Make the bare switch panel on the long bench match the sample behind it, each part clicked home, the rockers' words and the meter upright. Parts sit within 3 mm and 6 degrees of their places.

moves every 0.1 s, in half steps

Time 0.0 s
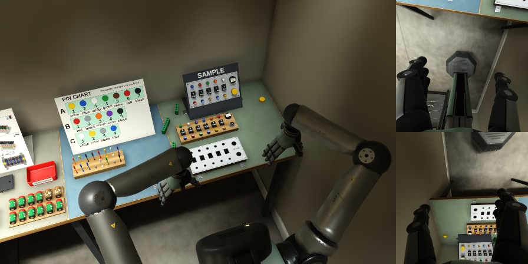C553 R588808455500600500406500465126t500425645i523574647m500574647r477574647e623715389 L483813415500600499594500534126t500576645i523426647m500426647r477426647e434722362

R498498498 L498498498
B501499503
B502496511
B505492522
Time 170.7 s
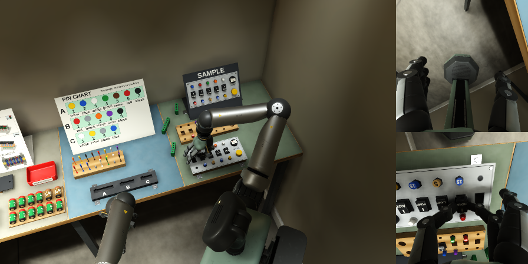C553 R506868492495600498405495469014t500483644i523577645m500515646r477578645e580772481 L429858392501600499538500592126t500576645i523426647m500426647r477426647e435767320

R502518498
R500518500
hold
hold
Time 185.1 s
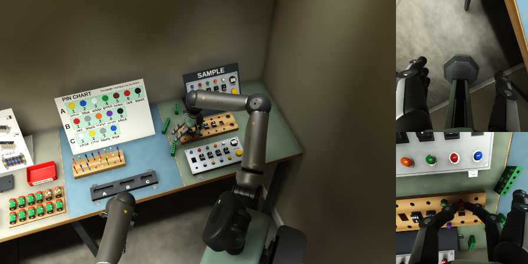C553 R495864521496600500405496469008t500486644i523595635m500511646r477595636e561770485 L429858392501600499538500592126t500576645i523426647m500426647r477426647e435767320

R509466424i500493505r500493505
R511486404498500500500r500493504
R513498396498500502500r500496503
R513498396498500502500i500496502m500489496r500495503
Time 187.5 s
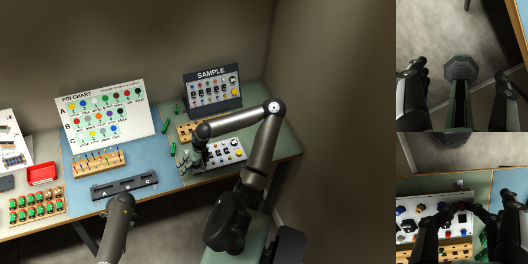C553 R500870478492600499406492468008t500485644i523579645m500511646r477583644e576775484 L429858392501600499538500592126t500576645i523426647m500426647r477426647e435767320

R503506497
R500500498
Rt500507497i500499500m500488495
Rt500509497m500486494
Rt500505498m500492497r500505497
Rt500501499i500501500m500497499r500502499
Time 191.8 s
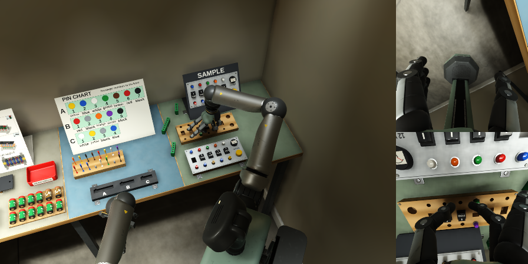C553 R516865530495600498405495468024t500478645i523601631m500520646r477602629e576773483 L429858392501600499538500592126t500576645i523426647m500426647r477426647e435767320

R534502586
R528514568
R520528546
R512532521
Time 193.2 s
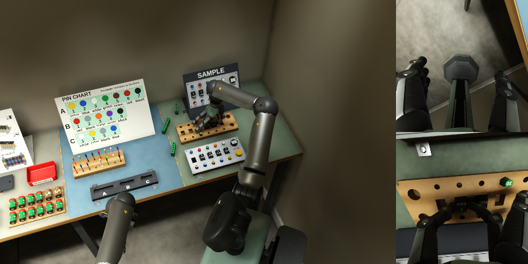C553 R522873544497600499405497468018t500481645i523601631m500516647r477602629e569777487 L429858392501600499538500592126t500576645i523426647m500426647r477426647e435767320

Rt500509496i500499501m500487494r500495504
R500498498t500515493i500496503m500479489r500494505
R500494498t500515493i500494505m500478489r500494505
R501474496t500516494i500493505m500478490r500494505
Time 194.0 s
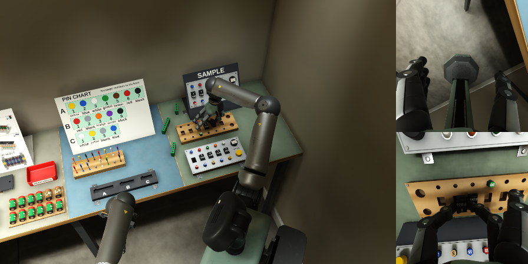C553 R519862539496600499405496468014t500483644i523589640m500514646r477589639e571772484 L429858392501600499538500592126t500576645i523426647m500426647r477426647e435767320

R463486410i500496502r500493504
R459498400500500502500r500493504
R457500402i500497501r500494503
R456498404i500496502e502498498
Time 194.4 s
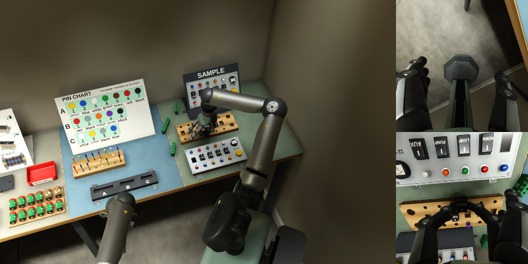C553 R510861519495600500405496468014t500483644i523584642m500514646r477581644e576771482 L429858392501600499538500592126t500576645i523426647m500426647r477426647e435767320

R455498400i500495502r500497501e496496501
R457498400e491500504
R458500402498500502500i500496502e484500507
R463506418
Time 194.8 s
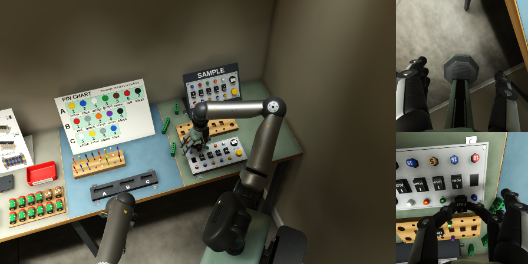C553 R500861498495600499405495468014t500483644i523579644m500514646r477578645e575771482 L429858392501600499538500592126t500576645i523426647m500426647r477426647e435767320

R472512434
R483520459
R494522482
R499514494
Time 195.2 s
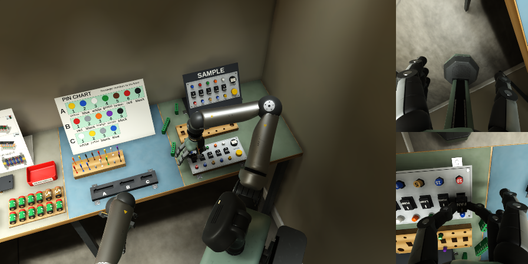C553 R496865489495600499405495469014t500483644i523578645m500514646r477578645e572772484 L429858392501600499538500592126t500576645i523426647m500426647r477426647e435767320

hold
hold
hold
R500502500
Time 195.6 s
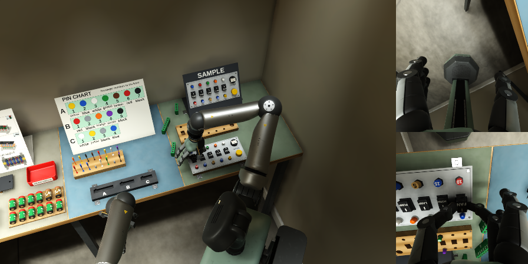C553 R496866489495600498405495469014t500483644i523578645m500514646r477578645e572772484 L429858392501600499538500592126t500576645i523426647m500426647r477426647e435767320

R500506500500500498500
R502506498
R502506498
R502512498
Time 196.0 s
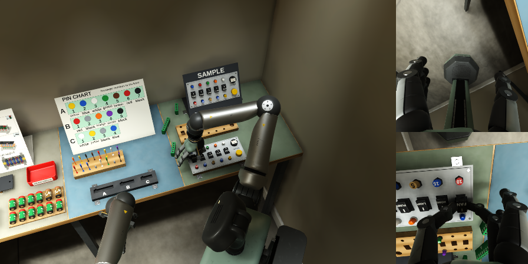C553 R496867489496600498405495469014t500483644i523578645m500514646r477578645e571772485 L429858392501600499538500592126t500576645i523426647m500426647r477426647e435767320

R500514498
R500514498
R500510498
R501504496
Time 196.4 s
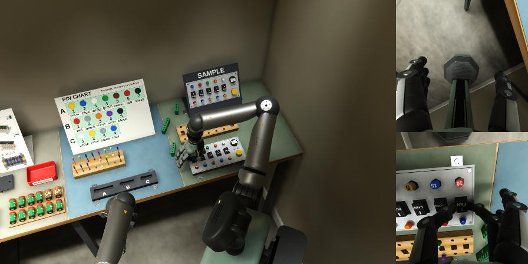C553 R496871489496600498405496469014t500483644i523578645m500514646r477578645e570774486 L429858392501600499538500592126t500576645i523426647m500426647r477426647e435767320

hold
R500502498
hold
Rt500511495m500483493
Rt500504499m500494498
R500500498t500499500m500500501
Rm500501500
Rt500499500
Rm500501499
Rt500497500m500502500
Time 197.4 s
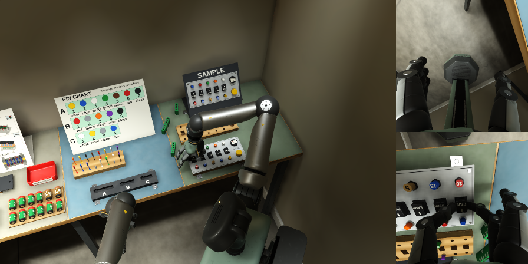C553 R496871489496600498405496469019t500480644i523578645m500517646r477578645e570774486 L429858392501600499538500592126t500576645i523426647m500426647r477426647e435767320

Rm500502500
Rt500497500
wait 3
R502494498t500498501
R499478496
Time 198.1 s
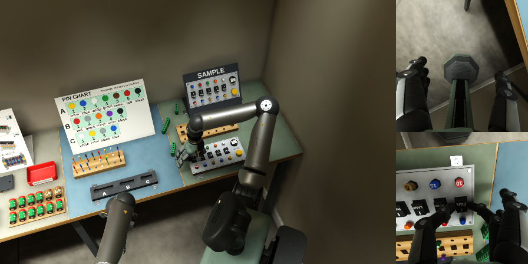C553 R496870489496600498405496469022t500478645i523578645m500518646r477578645e570774486 L429858392501600499538500592126t500576645i523426647m500426647r477426647e435767320

R493464494
R480476489t500501500i500509495m500501500r500509495
R470498487500500502500t500501500i500514492r500514492
R479516491i500516491m500502500r500514492
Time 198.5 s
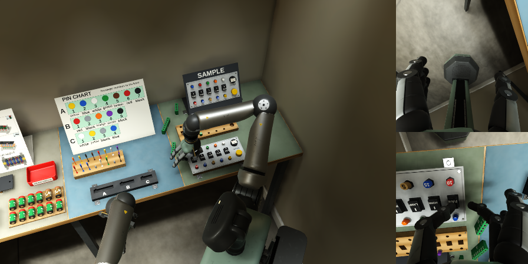C553 R491867487495600498405495469023t500478645i523588640m500519646r477588640e567771485 L429858392501600499538500592126t500576645i523426647m500426647r477426647e435767320

R495522497i500515490r500512492
R500528498i500510492r500509494
R500534498t500499501r500507495
Rt500498502i500502498r500505496
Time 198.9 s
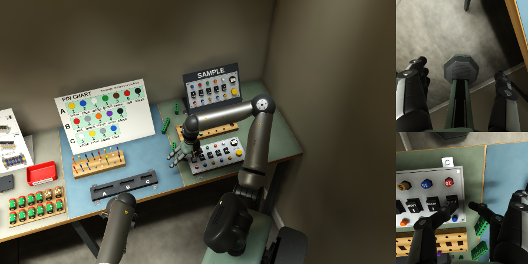C553 R491868487496600500405496469023t500480643i523597634m500520646r477599632e564771485 L429858392500600500538500592126t500576645i523426647m500426647r477426647e435767320

R498532498i500502498
Rt500497503i500502499
Rt500497504
R500526498t500493504i500503497m500504500
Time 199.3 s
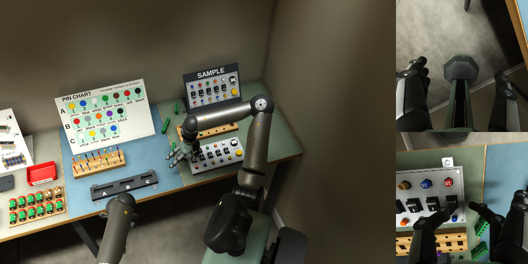C553 R491868487497600500405497469024t500479643i523597634m500521646r477601631e563770485 L429858392501600500538500592126t500576645i523426647m500426647r477426647e435767321

R500500498t500488504i500505496m500507500r500501499
R505470497497500503500t500482504i500505496m500510501r500502499
R526438485500502502500t500478502m500511500
R550416470502500500500t500486499m500512500e555460455
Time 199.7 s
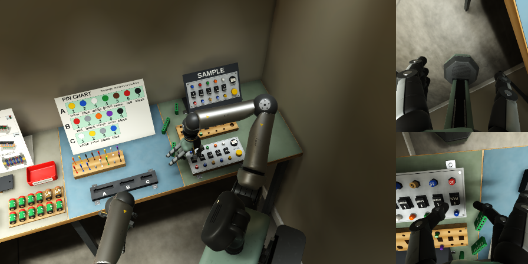C553 R494860486497600499405496469052t500461647i523602629m500532647r477603629e567769483 L428859392501600499538500592126t500576645i523426647m500426647r477426647e435767320

R568420460503500497500t500491498m500512500e563450440
R577432458t500493498m500512500e562464442
R570446463501500496500t500493499m500511500e561482456
R558456470501500496500e550490462
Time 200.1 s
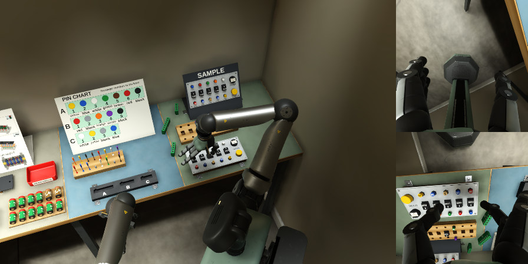C553 R509846478499600501405499468075t500453645i523602629m500545647r477603629e583762471 L429858392501600499538500592126t500576645i523426647m500426647r477426647e435767320

R544468479e534482460
R528478484t500498500e519474459
R515488489e506480475
R505496495e498492491
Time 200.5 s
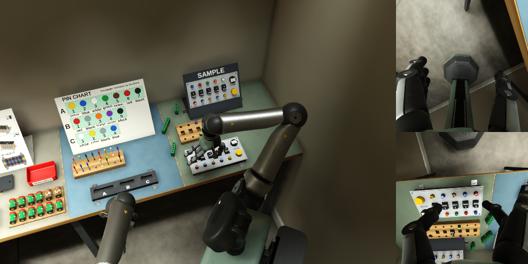C553 R514842475500600501405500469079t500451645i523602630m500548647r477603629e589758463 L429858392501600499538500592126t500576645i523426647m500426647r477426647e435767320

hold
hold
hold
hold
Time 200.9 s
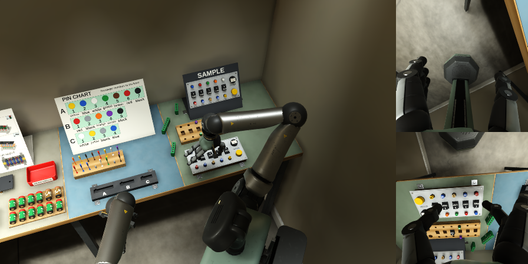C553 R514842476500600501405500469079t500451645i523602630m500548647r477603629e589758463 L429858392501600499538500592126t500576645i523426647m500426647r477426647e435767320

hold
hold
hold
hold
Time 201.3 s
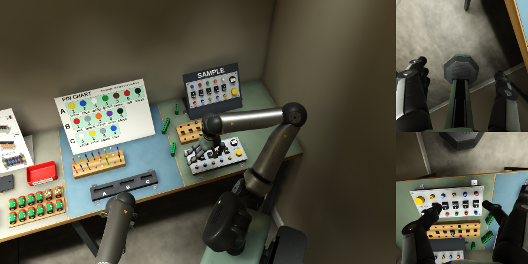C553 R514842476500600501405500469079t500451645i523602630m500548647r477603629e589758463 L429858392501600499538500592126t500576645i523426647m500426647r477426647e435767320

hold
hold
hold
hold
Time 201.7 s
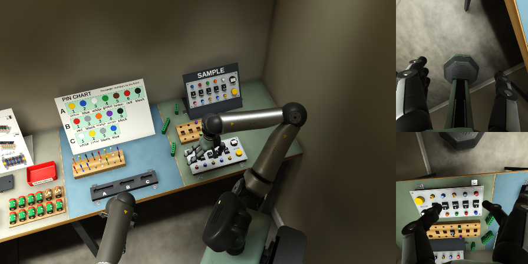C553 R514842476500600501405500469079t500451645i523602630m500548647r477603629e589758463 L429858392501600499538500592126t500576645i523426647m500426647r477426647e435767320

done
